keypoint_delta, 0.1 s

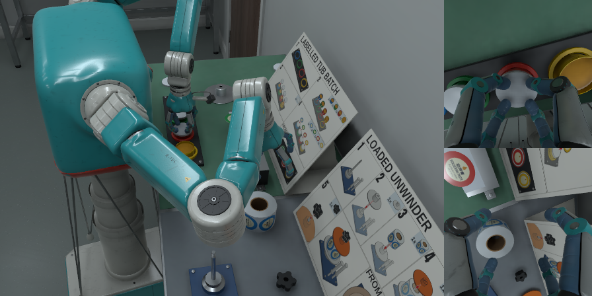R 137 728 787, 31 95 5, 58 -15 -80, 93, tips 0 -53 123, 53 0 123, 0 53 123, -53 0 123. L -107 835 1058, 0 100 0, 64 0 -77, 33, tips 0 23 122, 23 0 122, 0 -23 122, -23 0 122. Base. Camera 883, 1 66 75, 100 -2 0

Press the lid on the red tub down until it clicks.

R501500500498501503503500496t500500500i500500500m500500500r500500500 L500516499493500509504499496t500495498i493500498m500508498r508500498 B500500500
